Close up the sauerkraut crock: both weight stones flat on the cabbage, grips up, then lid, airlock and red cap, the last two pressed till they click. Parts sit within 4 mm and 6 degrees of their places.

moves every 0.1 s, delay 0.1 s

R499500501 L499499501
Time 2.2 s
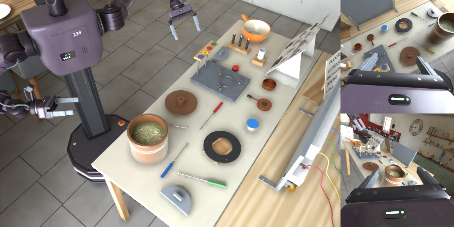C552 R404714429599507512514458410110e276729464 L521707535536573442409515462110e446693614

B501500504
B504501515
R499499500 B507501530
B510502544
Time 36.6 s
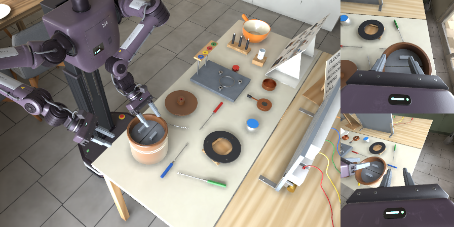C552 R444722394580559487484500401032e322659436 L481746435555570455436500423063e485663517

B488563465
B488561465
B489558467
B490553471
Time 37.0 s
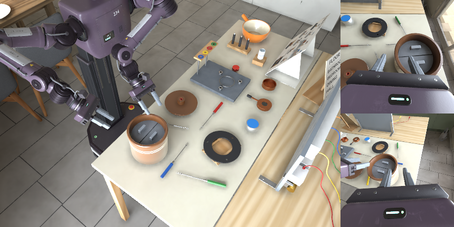C552 R440722413578559479474500403032e324659470 L481746449550570450429500429063e494663532

B491545475
B493535480
B495524486
B497513493
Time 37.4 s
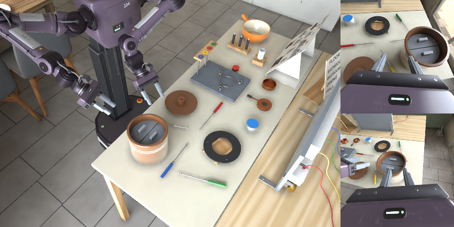C552 R439722430576559473466500406032e328659494 L483746463546570445424500436063e502663543

hold
hold
hold
hold
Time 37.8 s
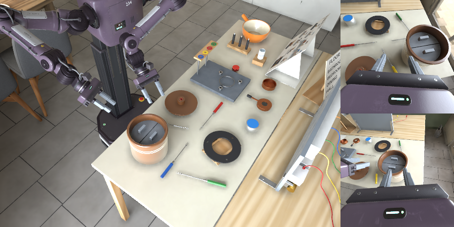C552 R439722433575559472464500407032e328659498 L483746465545570445422500437063e503663544

hold
L508505513499499499505
L514514522498498498500
L520522529497498498500
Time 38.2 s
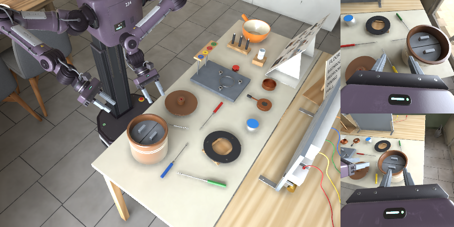C552 R439722433575559471464500407032e328659498 L485747467546570445423500437063e504663545

L524525535496497498500
L526527539496497497500
L527528539497497497500
L526529538497496497500e507513501
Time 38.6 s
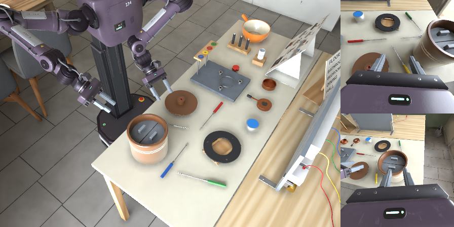C552 R439722433575559472464500407032e328659498 L495758481550565443425499434068e512667548

L526530538497496496500
L524531536497497496500
L522531532497497497500
R500499501 L516526524498498498500
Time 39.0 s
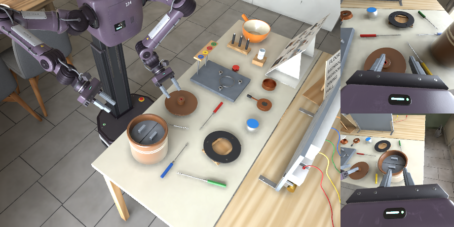C552 R439722433575559472464500407032e328659498 L506771497556560443429500430068e515674548

L510520516499499499500
L505512508
hold
L500500502
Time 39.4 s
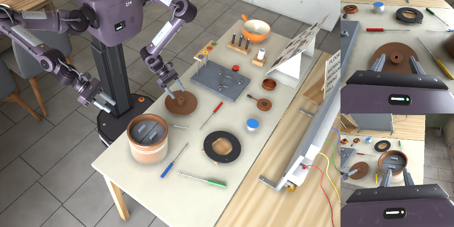C552 R439722433575559472465500407032e328659498 L511781504558557442430500429068e516681548

hold
R500499502
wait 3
L499499501
L499499500
hold
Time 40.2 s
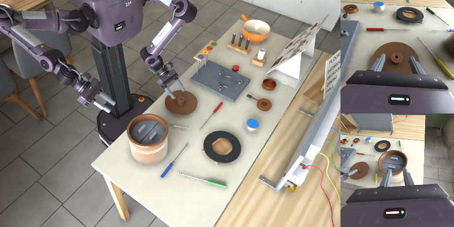C552 R439722433575559472464500407032e328659498 L511781504558558443430500429068e516681548

hold
hold
L504507498
L508515495e504509502
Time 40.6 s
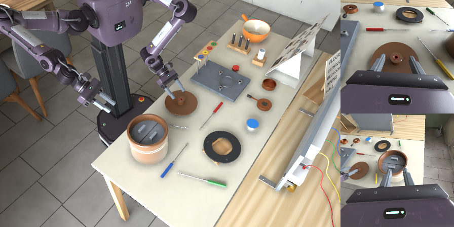C552 R439722433575559472464500407032e328659498 L511781504558558443430500429068e516681548

Re501502497 L508516495e509513505
L507513496499500500500e510512507
L506511496e506509505
L504510498500500500500e504508504
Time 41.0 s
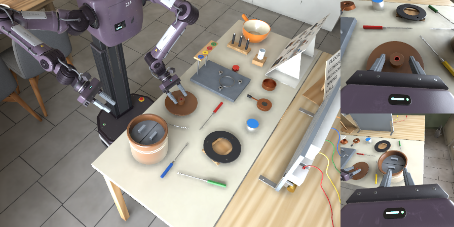C552 R439722433575559471464500407032e328659498 L514787501559557443430500428068e519686550

L502505499e504505504
Le504503504
L500499501
hold
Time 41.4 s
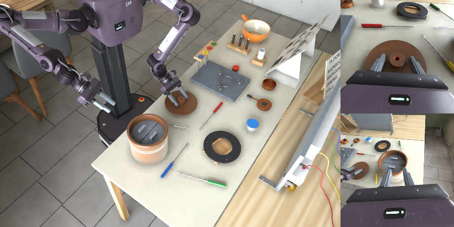C552 R439722433575559472464500407032e328659498 L516790500559557443430500428068e521689552

hold
hold
L500499501500500500462
hold
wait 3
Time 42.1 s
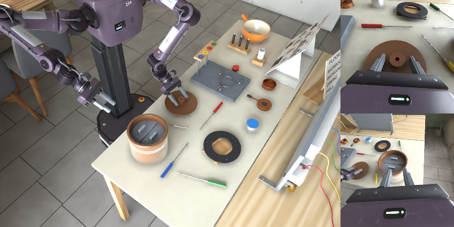C552 R439722433575559472464500407032e328659498 L516790500559557443430500428068e522689552

hold
hold
hold
L499493501e504500505
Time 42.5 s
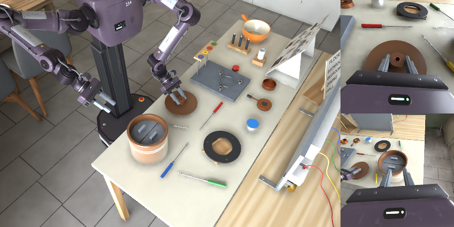C552 R439722433575559472464500407032e328659498 L516790500559557443430500428041e522689552

L499482501e512498511
L500467499499501499500e514490514
L497455497499502499500e510480511
L494450492499504500500
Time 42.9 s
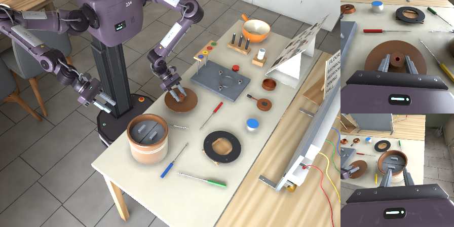C552 R439722433575559472465500407032e328659498 L516781499558558442429500429041e526687556

L491450486499507500500
L489451479499509499500
L486454475499511499500
L482458470499514500500e498465511
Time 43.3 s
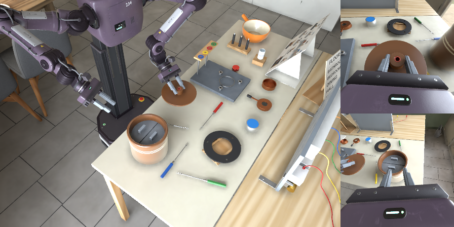C552 R439722433575559472465500407032e328659498 L511761492551558436422500438041e528673561

L480463466499516500500e496468510
L479468464499517499500e495475507
L478473463499518500500e495482505
L477477463499518500500e494487501
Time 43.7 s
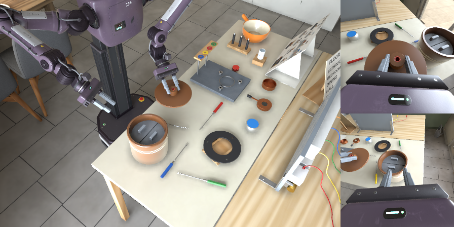C552 R439722433575559472464500407032e328659498 L504748478537558427411500455041e527659565

L478481463499518500500e494493497
L477485463499518500500e493498493
L478488463499518500500e492503489
L477490464499518500500e490505486
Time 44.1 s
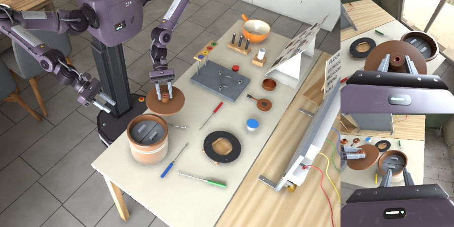C552 R439722433575559472464500407032e328659498 L492740459513558419401500485041e524655565

L477492464499517500500e489508483
L477496464499517500500e488512481
L478498465499518501500e486515478
L479501466499517501500
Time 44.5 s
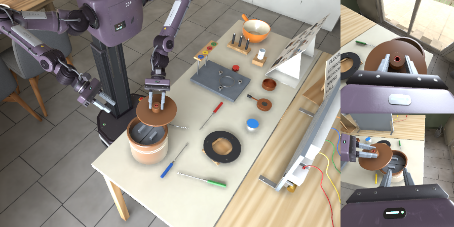C552 R439722433575559472464500407032e328659498 L483739444493558419400500508041e520658558

L480503467499516500500
L482507473499514500500
L487508481499510500500e490528484
L493507490499505500500e496525490
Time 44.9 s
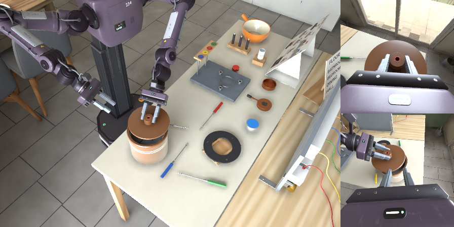C552 R439722432575559472464500407032e328659498 L474742429472558423406500535041e513666549

L498503498499502501500e497513494
Le498505497
L500497502
hold
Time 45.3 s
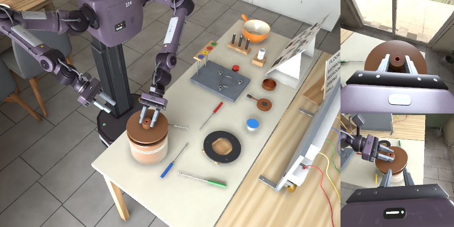C552 R439722433575559472464500407032e328659499 L473744427469557424407500538041e513672547

hold
hold
L500501502499500500500
L499505502
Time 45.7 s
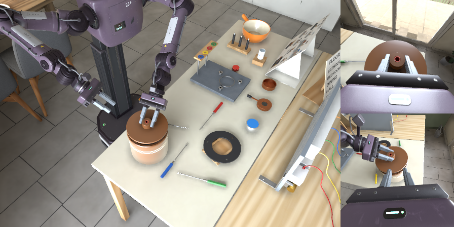C552 R439722433575559472464500407032e328659498 L473744426469557424407500538041e512672547

L499507502
L500507502
L501506502e501513498
L500505502e502514499
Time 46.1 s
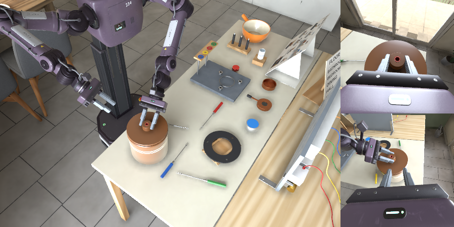C552 R439722433575559472464500407032e328659498 L472749426469557424407500538041e512675546

L501501502
hold
hold
L500500502500500500519
hold
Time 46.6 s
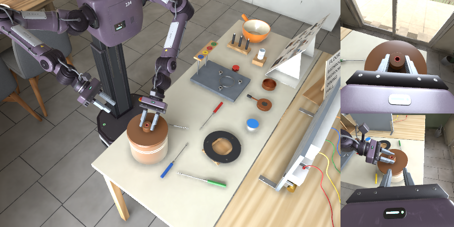C552 R439722433575559472464500407032e328659498 L472750426469557424407500538041e513678546

hold
hold
hold
L499500502
hold
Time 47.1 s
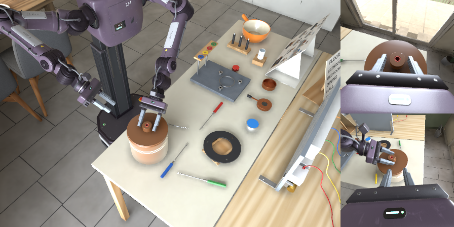C552 R439722433575559472464500407032e328659498 L473750426469557424407500538060e513678546

hold
hold
L503488508
L508478516500499500500
L521479526500495500500
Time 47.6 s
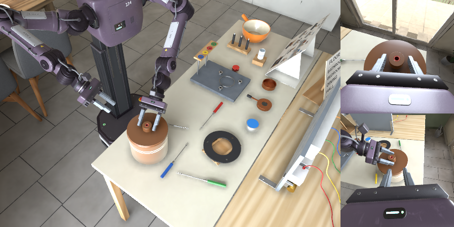C552 R439722433575559472464500407032e328659498 L472748427469557424407500538060e514677547

L532487534500490500500
L539492538499488500500
L540497540499488500500
L540500540500488500500e523490533
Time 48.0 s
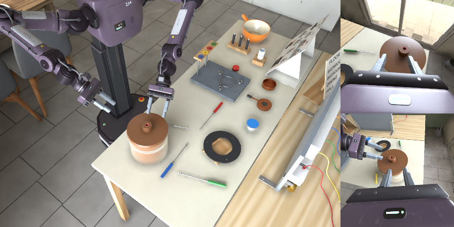C552 R439722433576559472465500407032e328659498 L485742440479556420403500526060e526668559

L540500540500488500500e520491533
L540501541500488500500e518494533
L541502541500487500500e518498536
L541502541500487500500e520509540
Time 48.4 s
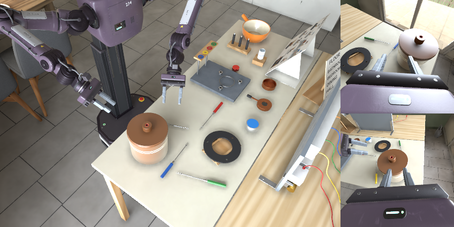C552 R439722433576559472465500406032e328659498 L503742457494556417400500508060e535664575

L541503541500488500500
L541504541499488500500e515513542
L540503541499488500500e512515543
L540504541500488500500e510520547
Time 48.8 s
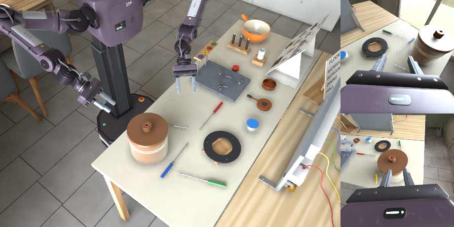C552 R439722433575559472465500406032e328659498 L521743475509555417401500489060e543668594

L540503541500487500500e506520547
L540504541500487500500e501512543
L540504541499488500500e498514541
L540504541499488500500e495516544
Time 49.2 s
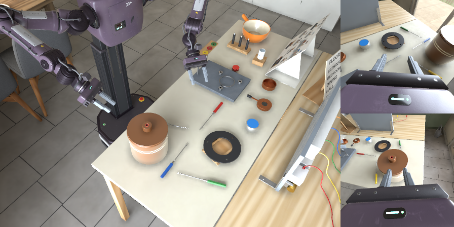C552 R439722433575559472465500406032e328659498 L538745493525555421405500470060e546675615

L540505542500487500500
L540505542500487499500
L539506541500488500500
L539506541500488500500
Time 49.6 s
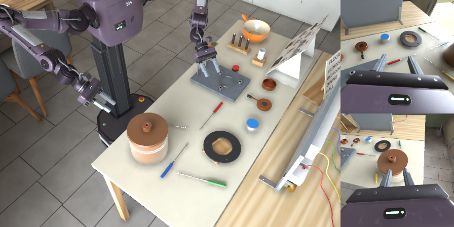C552 R439722433575559472465500407032e328659498 L554747509538555425411500455060e543681634

L539505542499487500500
L539506542499487499500
L539506542500488499500
L539506542500488500500
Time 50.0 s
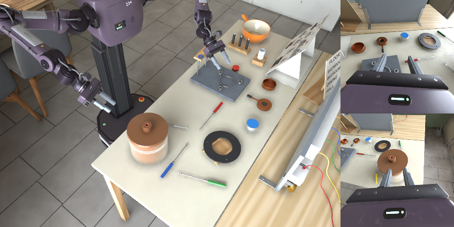C552 R439722433575559472465500407032e328659498 L574750529553554435423500437060e536685648

L539506541500488500500
L538507541500488500500
L538508542500487499500
L538508542500487499500
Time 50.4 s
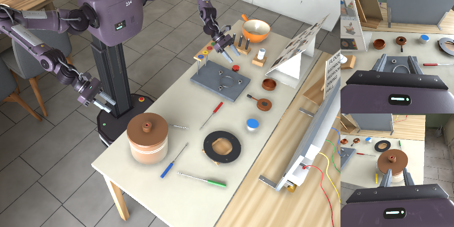C552 R439722433575559472464500407032e328659498 L591754547564554445435500424060e530687656

L538508542500488500500
L538509542499488500500
L537510542499488499500
L537511542500488499500
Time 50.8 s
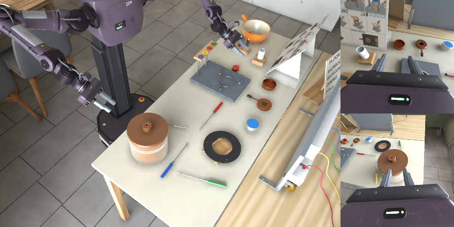C552 R439722433575559472464500407032e328659498 L606757563572554456449500414060e528688659

L536512541500488500500
L534514538500488500500
L531516536500489499500
L522517527500492499500
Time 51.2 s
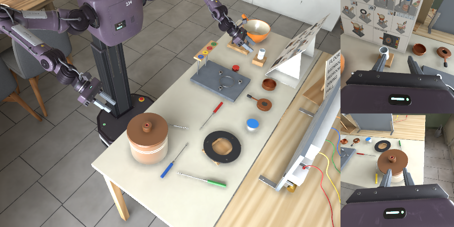C552 R439722433575559471464500407032e328659498 L623763581579553470465499406060e529688657

L513515516500495500500
L505509507
L500503503
hold
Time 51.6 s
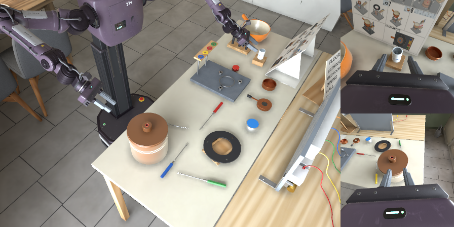C552 R439722433575559471464500407032e328659498 L632770591582553478475499403060e532689654

hold
hold
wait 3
L499498499
hold
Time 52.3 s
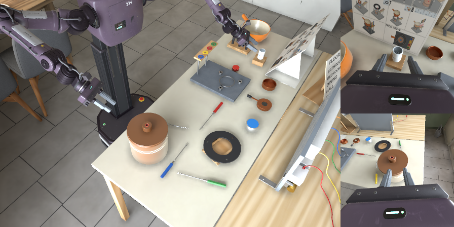C552 R439722433575559471464500407032e328659498 L632770591582553479475499403060e532689654

hold
hold
L505506498
L512513497
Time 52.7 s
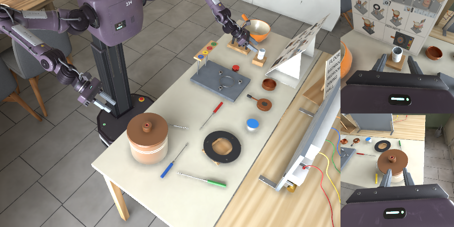C552 R439722433575559471464500407032e328659498 L632770591582553479475499403060e532689653

L517518496
L518520495
L515517496500499499500
L511513497
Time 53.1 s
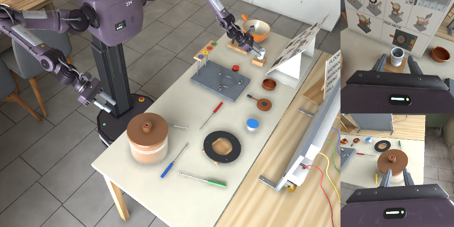C552 R439722433575559471464500407032e328659498 L640779589582553479475499403060e538691644

L508509498
L506507499
L503504500
L501501500
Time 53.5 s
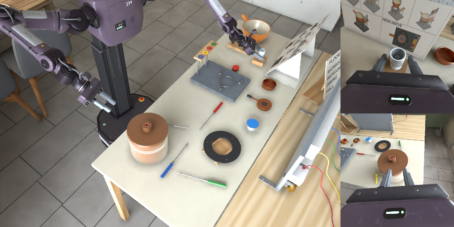C552 R439722433575559471464500407032e328659498 L644783588582553479476500403060e541695637

hold
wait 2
L499498501500500500463
hold
L499499500
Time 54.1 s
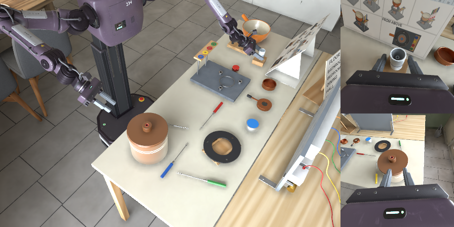C552 R439722433575559471464500407032e328659498 L644784588582553479476500403060e541695637

hold
hold
hold
hold
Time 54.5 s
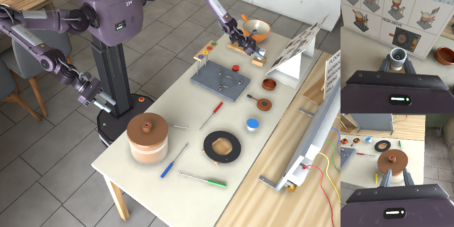C552 R439722433575559471464500407032e328659498 L644784588582553479476500403035e541695636

hold
L499494500
L499485500
L498478499500501500500
L495476497
L487477489500503500500
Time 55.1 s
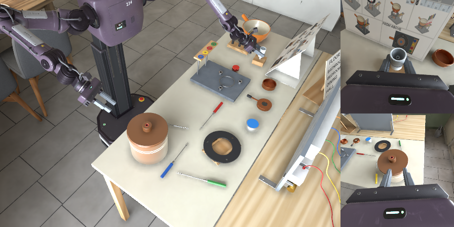C552 R439722433575559472464500407032e328659498 L644780587582553479476500403035e540693640

L477479478500507500500
L469480469500509500500
L464481464500510500500
L461483462500512500500
